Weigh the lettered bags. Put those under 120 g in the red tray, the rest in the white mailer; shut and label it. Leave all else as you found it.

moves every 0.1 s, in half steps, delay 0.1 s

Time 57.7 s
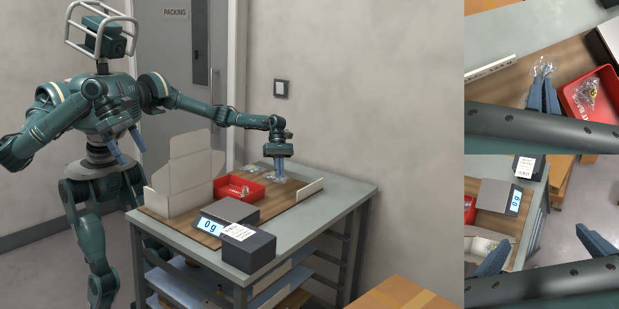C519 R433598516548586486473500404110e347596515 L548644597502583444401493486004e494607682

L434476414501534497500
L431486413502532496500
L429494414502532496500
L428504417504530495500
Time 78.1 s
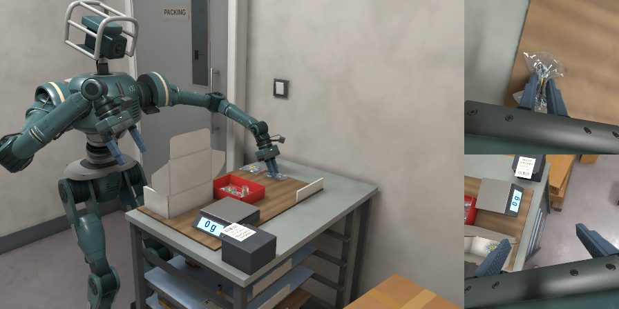C519 R433598516548586486473500404110e347597516 L553665650534590472436500423013e483598718

L500502500500500500494
L500500500501500502495
hold
L498498497500500500500
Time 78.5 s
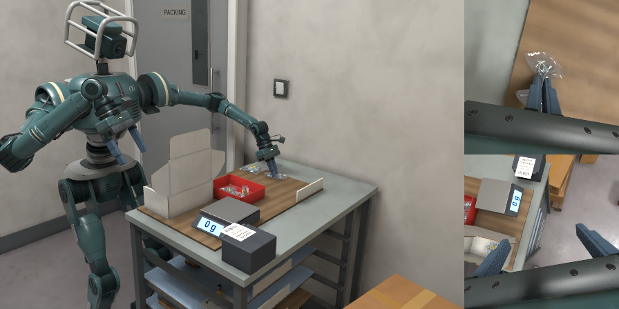C519 R433598516548586486473500404110e347597515 L553665650534590472436500423005e483598718

L495480480497502499500
L493458456495508499500
L488442428492518498490
L481440412487526498500
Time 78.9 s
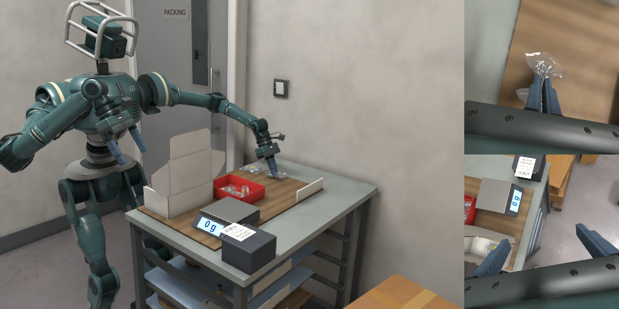C519 R433598516548587486473500404110e347597516 L551659644533589469433499426003e484598717

L477444400486532496500
L477450400485534495500
L473454402487534494500
L471456406489534493500
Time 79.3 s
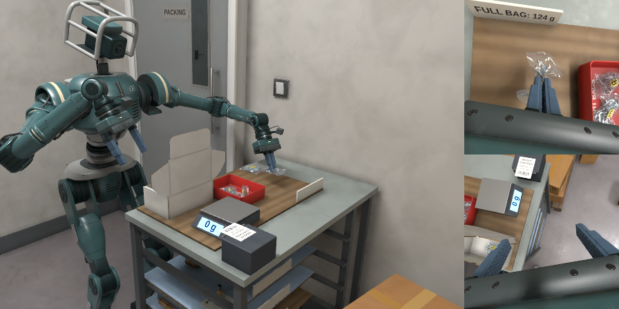C519 R433598516548587486473500404110e347597515 L547648623526584453418494444003e487602710

L464458407492536493500
L462462411494536494500
L459466410496536493500
L455472411496536493500
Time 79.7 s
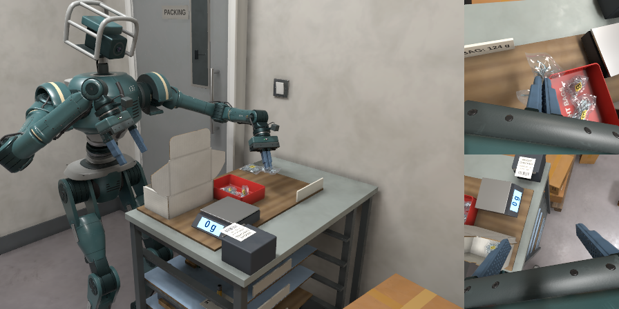C519 R433598516548586486473500404110e347597515 L539640603516581443405496468003e490606699

L450480414499538494500
L446486416503538494500
L445496414505536493500
L446504416506536494500
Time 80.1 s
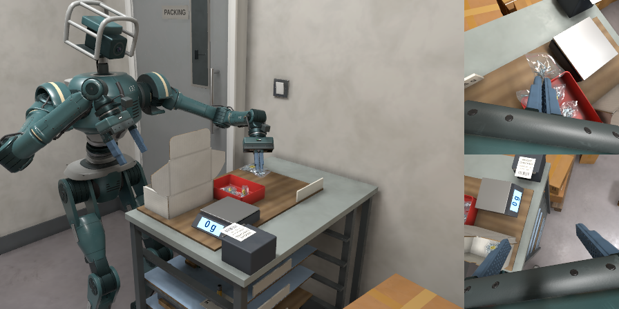C519 R433598516548587486473500404110e347597515 L528636585503581441400500495003e493608684

L446512416507536496500
L448518415510534497500
L449526412511534496500
L453530416512532497500
